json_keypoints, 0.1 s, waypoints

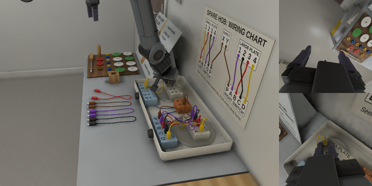R 319 -477 72, 57 38 -73, 56 -83 0, 21. L 214 239 215, 0 0 -100, 0 -100 0, 94. Base. Camera -260 -1206 589, 42 73 -54, 87 -49 1
{"right": {"points": [251.2, -522.7, 159.5, 307.9, -459.9, 72.0, 330.8, -493.5, 72.2]}, "left": {"points": [214.4, 238.5, 335.2, 214.5, 181.5, 215.2, 214.5, 295.5, 215.2]}, "base": [0.0, 0.0, 0.000]}

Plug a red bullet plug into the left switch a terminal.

{"right": {"points": [251.4, -522.3, 159.8, 309.0, -461.5, 71.9, 329.6, -491.9, 72.1]}, "base": [0.2, 0.3, 0.000]}
